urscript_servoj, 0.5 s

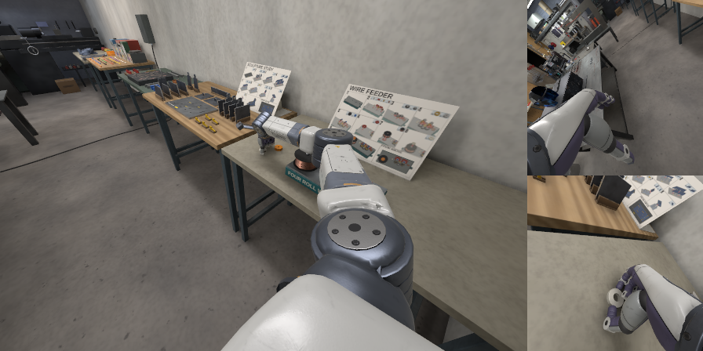R joints 67 68 -72 53 55 -59 57, 569 -723 -4, 0 0 -100, 47 -88 0, 20, tips 17 21 106, 17 69 108, 6 44 74, -10 40 66, -21 39 59. L joints 154 38 -110 51 108 -101 11, 515 366 574, 0 0 -100, -100 0 0, 96, tips 15 12 123, 21 -106 124, 4 -106 125, -13 -107 122, -28 -104 102. Torso joints 633. Base. Head -55 40. Camera 99 -69 505, 45 -63 -64, -81 -58 0
servoj([1.1780, 1.1881, -1.2577, 0.9312, 0.9581, -1.0262, 0.9875]) # right
rq_move(201) # right
set_thumb([0.017, 0.021, 0.106]) # right
set_index([0.017, 0.069, 0.108]) # right
set_middle([0.006, 0.044, 0.074]) # right
set_ring([-0.010, 0.040, 0.066]) # right
set_little([-0.021, 0.039, 0.059]) # right
servoj([2.6797, 0.6672, -1.9243, 0.8883, 1.8852, -1.7544, 0.1864]) # left
rq_move(0) # left
set_thumb([0.015, 0.012, 0.123]) # left
set_index([0.021, -0.106, 0.124]) # left
set_middle([0.004, -0.106, 0.125]) # left
set_ring([-0.013, -0.107, 0.122]) # left
set_little([-0.028, -0.104, 0.102]) # left
set_torso([0.633])
set_base([0.000, 0.000, 0.0000])
set_head([-0.9512, 0.6914])

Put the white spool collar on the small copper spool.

servoj([1.2061, 1.2122, -1.2453, 0.9713, 0.9503, -1.0757, 0.9880]) # right
rq_move(245) # right
set_thumb([0.017, 0.030, 0.105]) # right
set_index([0.018, 0.061, 0.105]) # right
set_middle([0.006, 0.044, 0.069]) # right
set_ring([-0.010, 0.040, 0.061]) # right
set_little([-0.020, 0.040, 0.055]) # right
servoj([2.6808, 0.6688, -1.9242, 0.8902, 1.8851, -1.7547, 0.1869]) # left
set_base([0.000, 0.000, -0.0002])
set_head([-0.9502, 0.6905])
